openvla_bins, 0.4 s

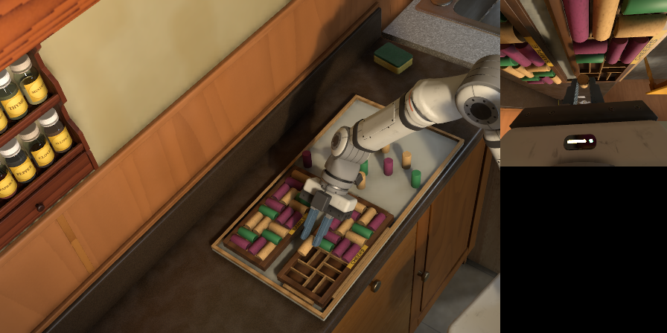R 135 155 1447, -35 89 28, 77 44 -46, 21. Base. Camera 2174, -14 -66 -74

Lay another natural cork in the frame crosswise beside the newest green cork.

130 138 138 127 130 127 34 128 128 128
